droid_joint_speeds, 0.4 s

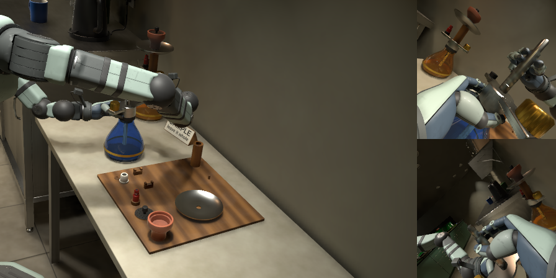R joints 73 59 66 68 -53 -72 14, 468 -239 264, -53 85 -1, 85 53 0, 16, tips 13 25 105, 20 53 106, 5 54 106, -8 34 56. L joints 62 -3 53 69 -49 21 -17, 469 -234 155, -1 -100 0, -100 1 -1, 50, tips 14 -6 104, 18 -69 105, 4 -69 105, -10 -67 102. Torso joints 726. Base. Camera -751 -937 834, 84 28 -46, 39 -91 15

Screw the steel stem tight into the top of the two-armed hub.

[-0.01, -0.01, 0.03, -0.02, 0.01, -0.01, 0.01, 1.00, 0.005, 0.046, -0.019, -0.003, -0.027, -0.011, -0.001, -0.021, -0.011, 0.000, 0.000, -0.005, 0.00, 0.00, 0.00, 0.00, 0.00, 0.00, 0.00, 0.56, 0.000, 0.000, 0.000, 0.000, 0.000, 0.000, 0.000, 0.000, 0.000, 0.000, 0.000, 0.000, 0.000, 0.000, 0.000, 0.000]
